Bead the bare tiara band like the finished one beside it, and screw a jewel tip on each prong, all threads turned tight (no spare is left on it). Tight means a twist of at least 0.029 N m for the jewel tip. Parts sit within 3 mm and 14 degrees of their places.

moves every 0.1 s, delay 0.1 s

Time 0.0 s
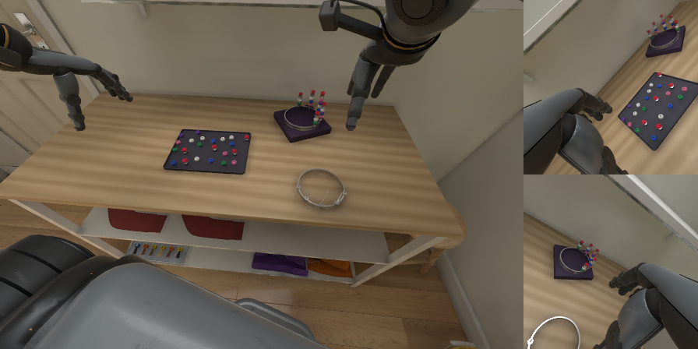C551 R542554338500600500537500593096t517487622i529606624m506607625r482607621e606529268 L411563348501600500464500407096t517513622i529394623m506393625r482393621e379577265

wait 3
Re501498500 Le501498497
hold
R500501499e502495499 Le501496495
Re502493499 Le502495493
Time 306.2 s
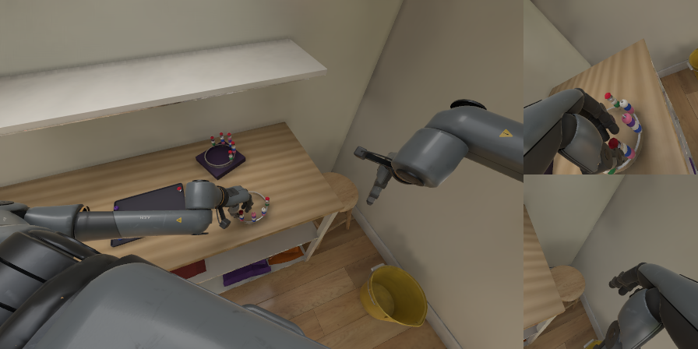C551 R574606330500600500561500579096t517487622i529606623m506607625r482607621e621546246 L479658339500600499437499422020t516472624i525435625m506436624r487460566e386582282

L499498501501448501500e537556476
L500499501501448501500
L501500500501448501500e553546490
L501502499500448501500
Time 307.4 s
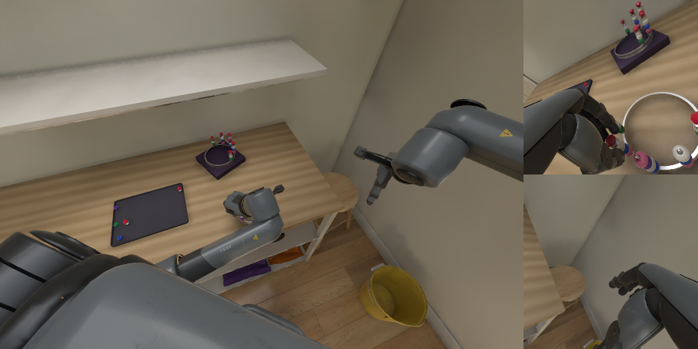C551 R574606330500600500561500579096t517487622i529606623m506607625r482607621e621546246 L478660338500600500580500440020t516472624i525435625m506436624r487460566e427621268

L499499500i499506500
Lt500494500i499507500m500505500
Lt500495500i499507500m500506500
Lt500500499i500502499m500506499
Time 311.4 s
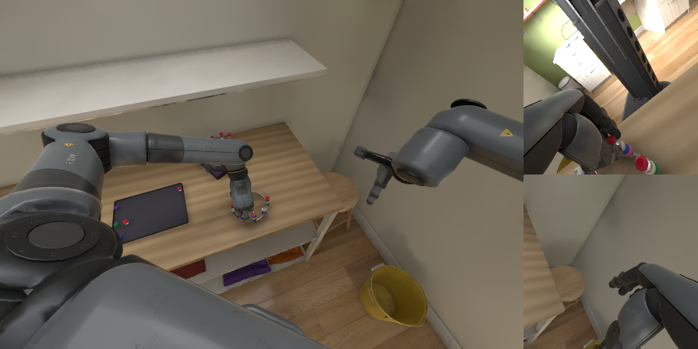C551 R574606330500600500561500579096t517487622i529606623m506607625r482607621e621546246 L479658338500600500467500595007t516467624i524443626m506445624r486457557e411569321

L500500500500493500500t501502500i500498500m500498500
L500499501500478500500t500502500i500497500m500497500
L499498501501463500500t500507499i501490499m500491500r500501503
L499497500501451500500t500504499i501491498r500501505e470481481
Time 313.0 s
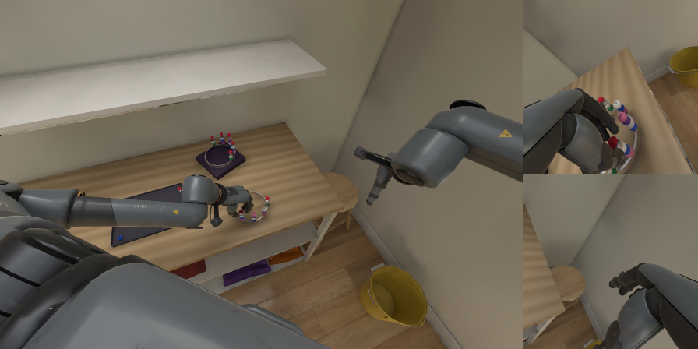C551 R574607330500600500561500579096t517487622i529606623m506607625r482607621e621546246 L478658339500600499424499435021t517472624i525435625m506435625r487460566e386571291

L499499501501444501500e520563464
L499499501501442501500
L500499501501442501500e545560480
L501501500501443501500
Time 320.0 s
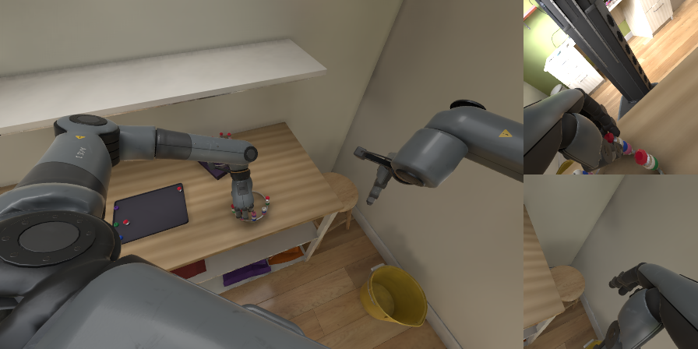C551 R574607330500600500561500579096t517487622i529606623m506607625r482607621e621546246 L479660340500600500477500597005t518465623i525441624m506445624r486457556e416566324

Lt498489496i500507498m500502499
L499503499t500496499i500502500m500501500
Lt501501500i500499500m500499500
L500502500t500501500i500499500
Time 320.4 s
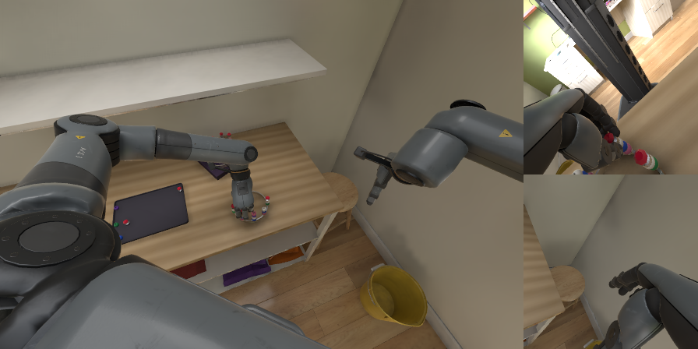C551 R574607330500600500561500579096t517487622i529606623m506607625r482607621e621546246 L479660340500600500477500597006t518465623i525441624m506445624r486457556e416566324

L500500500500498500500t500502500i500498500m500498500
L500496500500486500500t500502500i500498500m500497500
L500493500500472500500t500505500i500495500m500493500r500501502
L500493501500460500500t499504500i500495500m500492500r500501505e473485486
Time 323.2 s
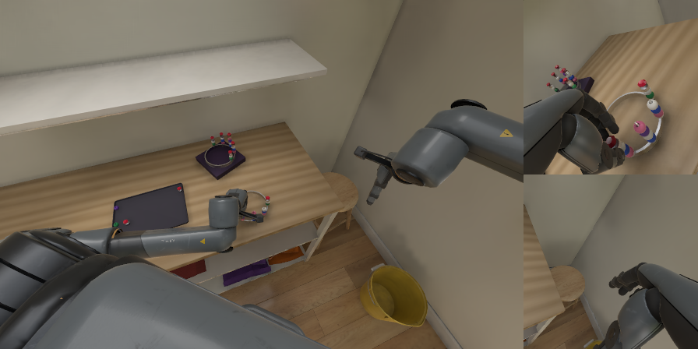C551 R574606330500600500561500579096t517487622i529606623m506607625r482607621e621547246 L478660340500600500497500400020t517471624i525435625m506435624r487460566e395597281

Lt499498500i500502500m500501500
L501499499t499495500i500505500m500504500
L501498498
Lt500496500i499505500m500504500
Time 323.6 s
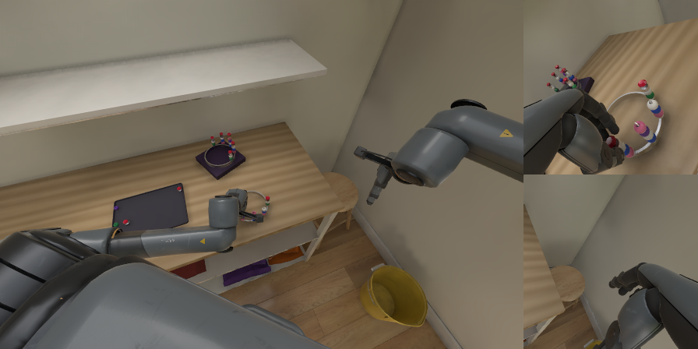C551 R574606330500600500561500579096t517487622i529606623m506607625r482607621e621547246 L478660340500600500497500400017t517470624i525436625m506436624r487460566e395597281

L500500499t500495500i499505500m500504500
Lt501500500i499505500m500504501
Lt500501500i500501500m500504501
Lm500502500
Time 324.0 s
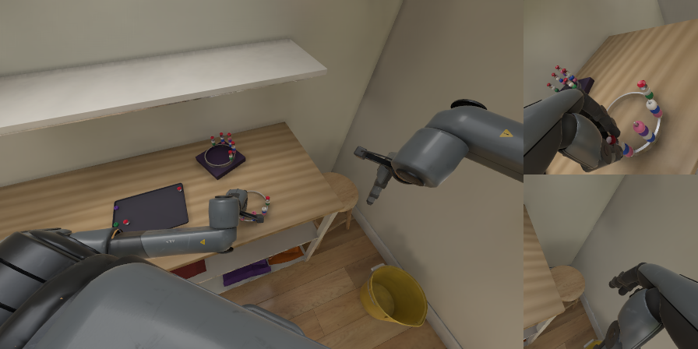C551 R574606330500600500561500579096t517487622i529606623m506607625r482607621e621546246 L478659339500600500497500400009t516467624i525441625m506441624r487460566e395597281

Lt501493499i500504499
Lm500500499r500499498
Lr500500497
L499502500m500501499
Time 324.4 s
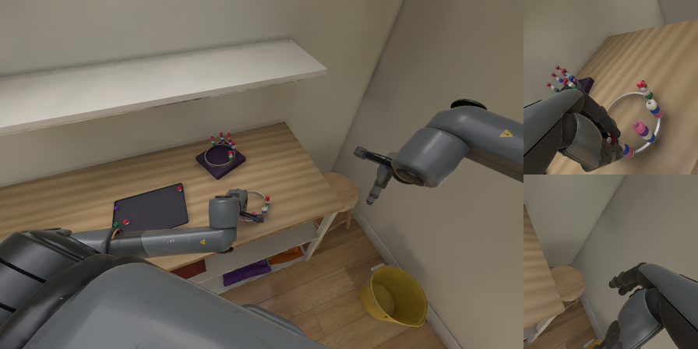C551 R574606330500600500561500579096t517487622i529606623m506607625r482607621e621547246 L479659339500600500497500400008t517466624i524442625m506442625r487460565e395597281

Lr500500497
Lt500495498
Lr500499498
Lt500494498i500504498m500502499
L500502500r500499498
Lt501493498i500504498
L499502500t502488496i499506498m500504498
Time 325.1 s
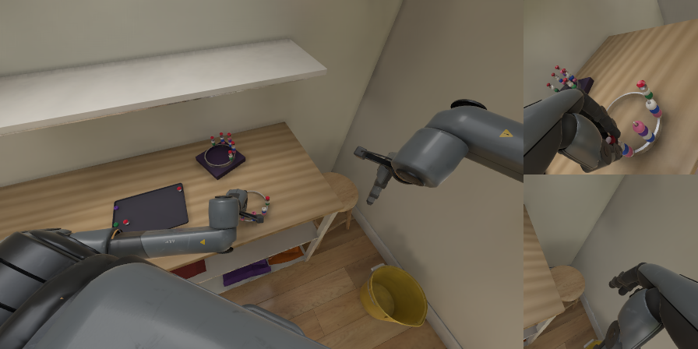C551 R574606330500600500561500579096t517487622i529606623m506607625r482607621e621547246 L479660339500600500497500400007t516466624i524443625m506442624r487459561e395597281

L499503500t502484494i499508497m500506497r500499498
L500504501t502484495r500499498
L500505502500501500500r500499498
L499505502500507500500m500506498r500500498
L499505501500514500500
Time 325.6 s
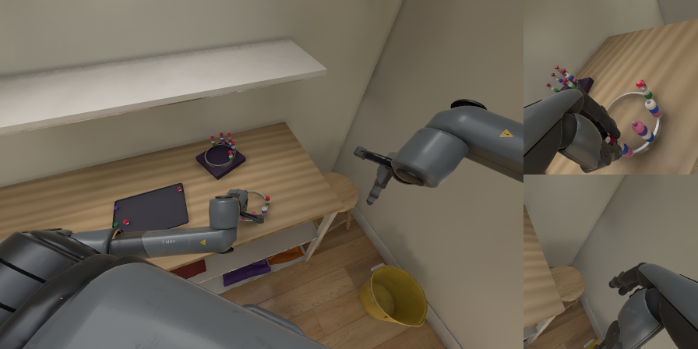C551 R574606330500600500561499579096t517487622i529606623m506607625r482607621e621547246 L479660340500600500496500400006t516465623i524444624m506442623r487457558e395597281

L499505501499521500500e487477509
L499505501499526500500e486472512
L499505501500527500500e488473511
L500504501500527500500
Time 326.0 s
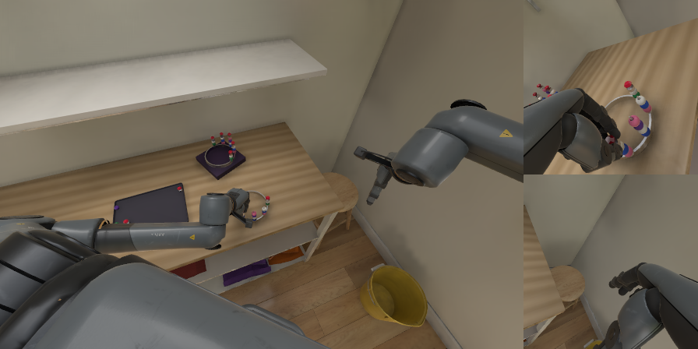C551 R574606330500600500561499579096t517487622i529606623m506607625r482607621e621547246 L479660340500600500467500406006t517466624i524444624m506444623r486458557e390587285

L500504501499524500500m500502499r500499500
L500504500499520500500
L500504500499512500500
hold
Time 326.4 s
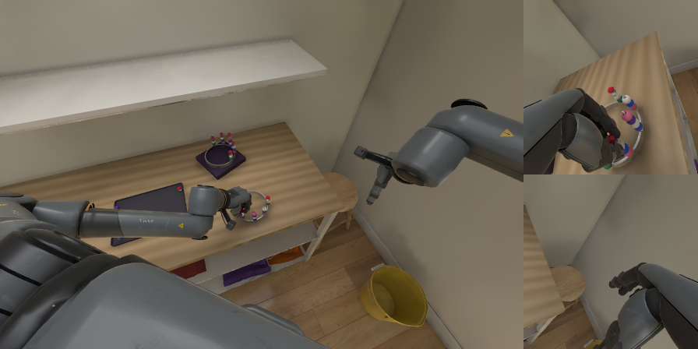C551 R574606330500600500561499579096t517487622i529606623m506607625r482607621e621546246 L479660340500600500436500423006t519466624i524443624m506445622r486457557e387577290

L500504500500501500500
Lt498483494m500501500
hold
Lt498487496i499507498
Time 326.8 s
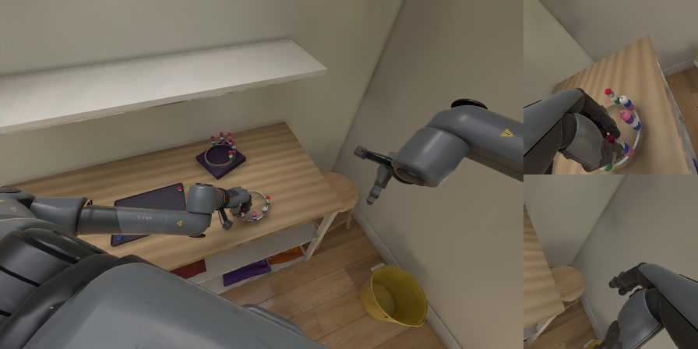C551 R574606330500600500561499579096t517487622i529606623m506607625r482607621e621546246 L479660340500600500433500425006t518466624i524442625m506445622r486457557e387576290

L500503501t499495499i500503499
Lt500501500i500499500m500499500
L500502500t500501500
L500500500t500501500i500498500m500497500
L500495500t500502500i500498500m500497501
L500490500t500505500i501494500m500493501r500501501
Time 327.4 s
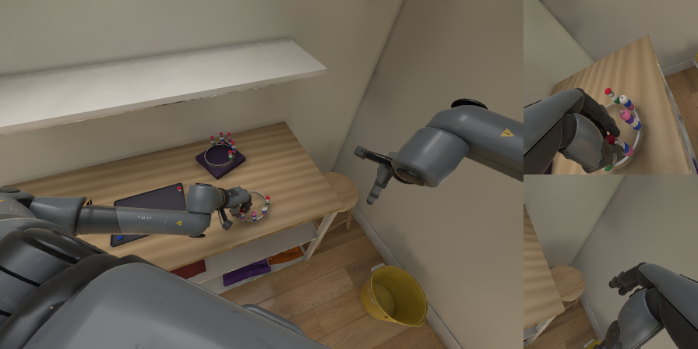C551 R574606330500600500561500579096t517487622i529606623m506607625r482607621e621546245 L478660340500600500433500426010t519468624i525440625m506443622r486457557e386576290

L494482500t499506499i501494500m500492501r500501505
L484476500t499503499m500494501r500503507
L466486499t499501500m500496501r500502507
L450501498r500501505
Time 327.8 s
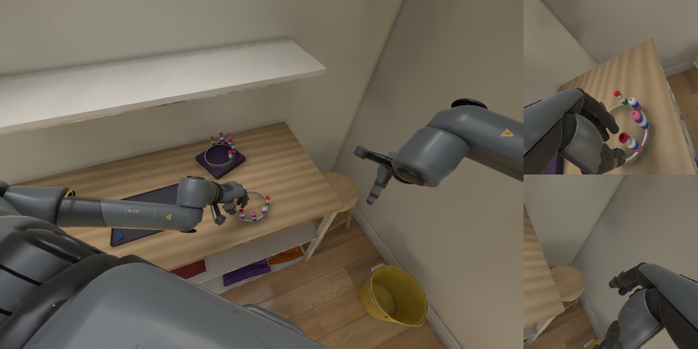C551 R574606330500600500561500579096t517487622i529606623m506607625r482607621e621546246 L474652340500600500433500426022t518473623i525434625m506435624r487459562e384567289

L441508497499499500500r500500503
L440509498r500500502
L443509498e494477480
L445509497e493490474
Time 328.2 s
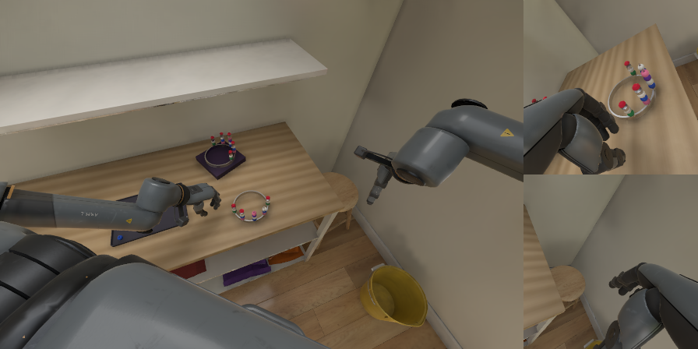C551 R574606330500600500561500579096t517487622i529606623m506607625r482607621e621546246 L449654339500600500433500425023t517473624i525434625m506434624r487460566e379550282

L444509496
L439509496
L437509497
L438509497e496511470
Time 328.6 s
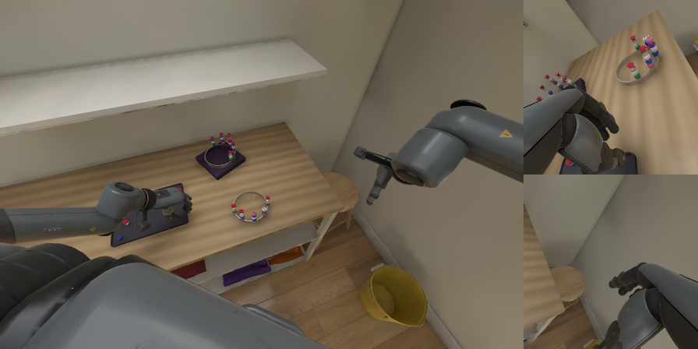C551 R574607330500600500561500579096t517487622i529606623m506607625r482607621e621547246 L423658338500600500433500425022t517473624i525434625m506434624r487460566e375549268

L439509498e498514476
L440509498499499501500e499515484
L440509498e500515490
L440509498e501514496
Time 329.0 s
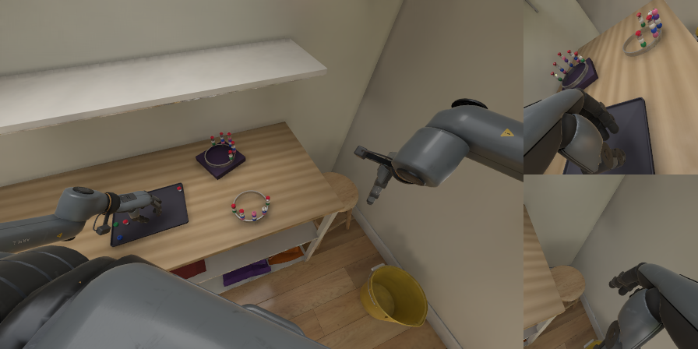C551 R574606330500600500561500579096t517487622i529606623m506607625r482607621e621546246 L396661337500600500434500425022t517473624i525434625m506434624r487460566e374554256

L444508498
L450508497
L462506499
L476504500
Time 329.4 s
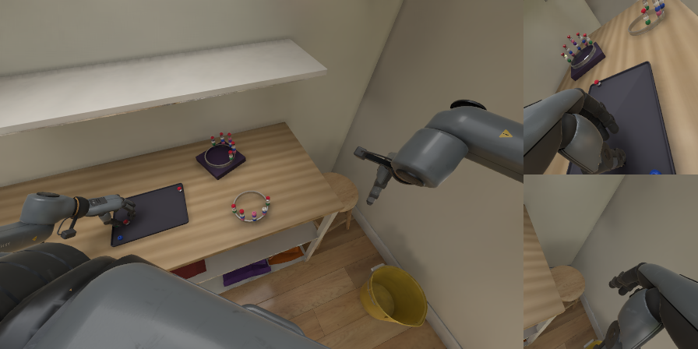C551 R574606330500600500561500579096t517487622i529606623m506607625r482607621e621547246 L372665336500600500434500425022t517473624i525434625m506434624r487460566e375562256

L487502500
L495500500500499500500
hold
L500500500
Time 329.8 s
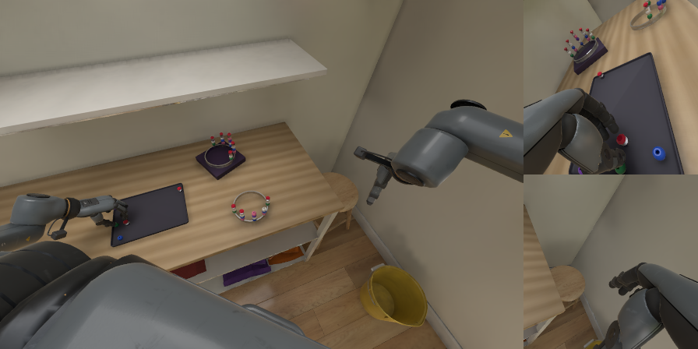C551 R574607330500600500561500579096t517487622i529606623m506607625r482607621e621547246 L367666336500600500435500424022t517473624i525434625m506434624r487460566e375564257

hold
Le501504496
Le502514492
L501500500e505522487
Le507525486
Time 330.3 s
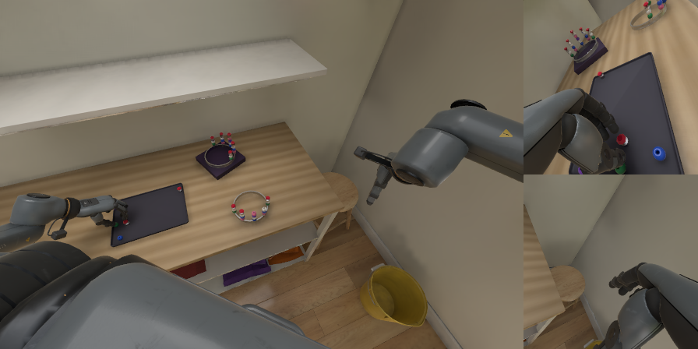C551 R574606330500600500561500579096t517487622i529606623m506607625r482607621e621546246 L367666336500600500435500424022t517473624i525434625m506434624r487460566e376567255

L500500500e508525489
L500500501e510526490
Le511527493
L501500501e513527494
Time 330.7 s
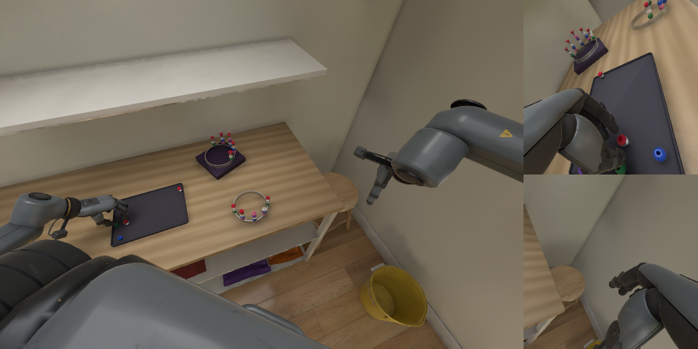C551 R574606330500600500561500579096t517487622i529606623m506607625r482607621e621547246 L367665336500600500435500424022t517473624i525434625m506434624r487460566e379578250

Le514527496
Le515527498
L500500501500501501500e517527501
Le519527503
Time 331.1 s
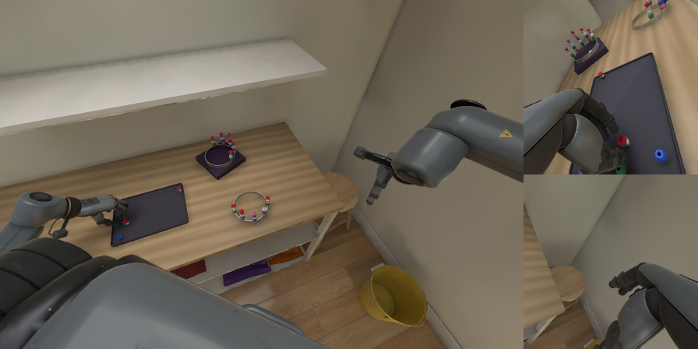C551 R574606330500600500561500579096t517487622i529606623m506607625r482607621e621547246 L367665336500600500435501424022t517473624i525434625m506434624r487460566e386590247

L501500501e520527506
L501500501499500500500e520525508
Le513516507
L500500500
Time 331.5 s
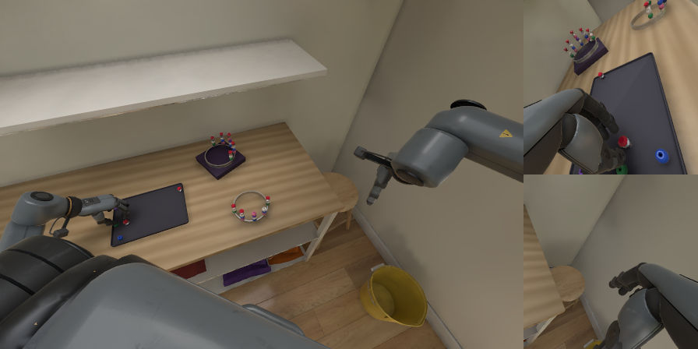C551 R574606330500600500561500579096t517487622i529606623m506607625r482607621e621547246 L367666336500600500434500425022t517473624i525434625m506434624r487460566e395602249

hold
hold
hold
L502503501
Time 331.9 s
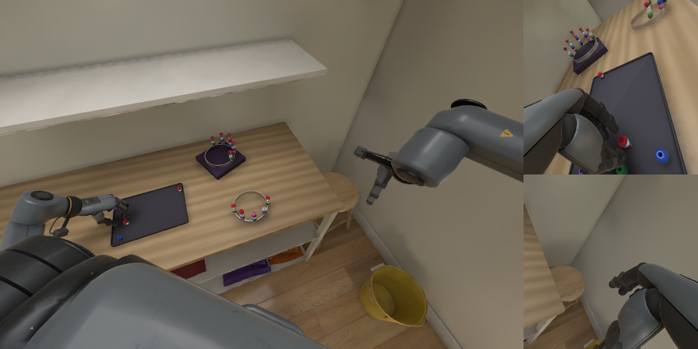C551 R574606330500600500561500579096t517487622i529606623m506607625r482607621e621546246 L367665336500600500434500425022t517473624i525434625m506434624r487460566e396603250

L504507501
L505512500
L505515500
L503514500
